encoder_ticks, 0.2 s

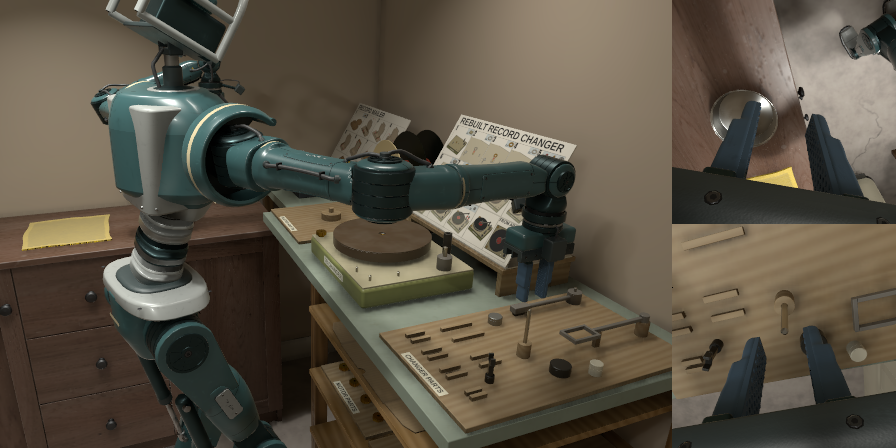R joints 100 82 -102 71 -88 88 -86, 405 -608 139, 0 0 -100, 97 -25 0, 30. L joints 139 94 -115 114 -81 113 -21, 313 445 251, -2 -3 -100, -70 -72 4, 36. Torso joints 445. Base. Camera -397 -1093 583, 57 75 -35, 80 -60 1
3181,2977,887,2856,1051,3050,1069,30,3628,3118,734,3350,1131,3332,1813,36,445,0,0,2048

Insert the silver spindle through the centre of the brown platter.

3170,2975,883,2851,1055,3036,1066,30,3628,3117,734,3350,1131,3332,1814,36,445,0,0,2048
